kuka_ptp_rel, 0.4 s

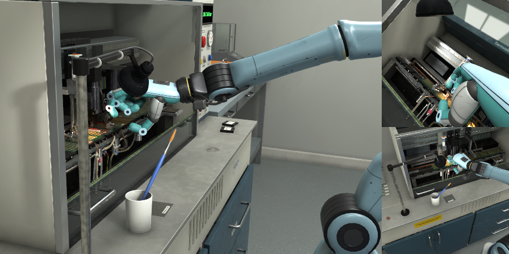R joints -52 -28 28 113 121 13 -129, 555 484 1068, 31 53 -79, 31 73 61, 20, tips 20 29 128, 20 82 129, 7 52 88, -12 48 78, -25 46 71. Camera -457 826 1353, 85 -45 -26, -46 -89 3

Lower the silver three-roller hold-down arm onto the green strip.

PTP_REL {A1 0.71, A2 1.71, A3 1.73, A4 -2.88, A5 0.85, A6 3.21, A7 0.15}
